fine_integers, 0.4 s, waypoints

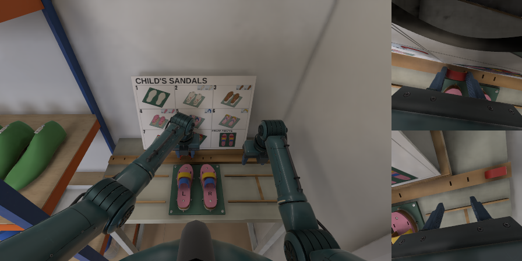R 546 -222 57, 20 1 -98, 1 -100 0, 62. L 592 43 43, 21 0 -98, 0 -100 0, 46. Base. Head 0 43. Camera 112 0 625, 73 0 -68, 0 -100 0
54570,-22150,5673,-31202,-117,-3167,6160,59198,4251,4338,-31220,-66,-3330,4550,0,0,0,11,7510

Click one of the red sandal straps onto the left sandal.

57719,-29202,5691,-31196,-104,-3164,6160,55405,4168,6683,-31215,-82,-3294,4071,-6,7,-1,-4,7509
